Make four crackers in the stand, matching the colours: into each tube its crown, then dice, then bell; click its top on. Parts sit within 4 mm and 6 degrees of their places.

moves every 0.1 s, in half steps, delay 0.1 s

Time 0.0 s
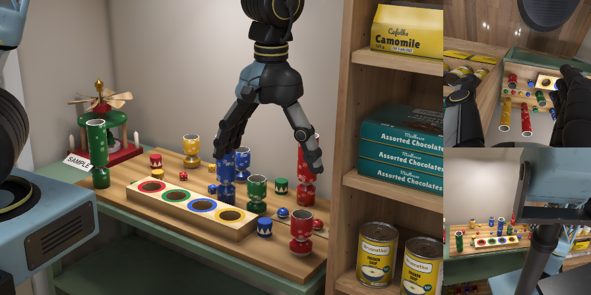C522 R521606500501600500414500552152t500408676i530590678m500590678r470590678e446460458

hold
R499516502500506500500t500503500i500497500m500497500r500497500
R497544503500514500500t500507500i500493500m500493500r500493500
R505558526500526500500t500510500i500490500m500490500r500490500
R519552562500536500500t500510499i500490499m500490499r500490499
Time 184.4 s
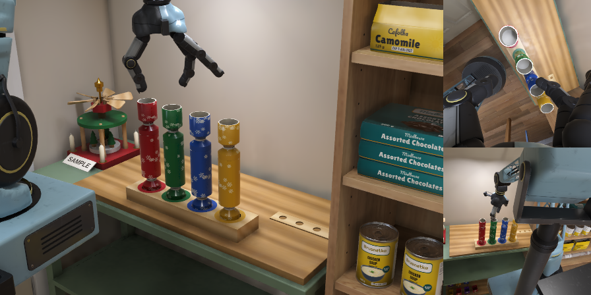C522 R465591572501600509594496533074t500450676i530624657m500548678r470625657e421458481

done
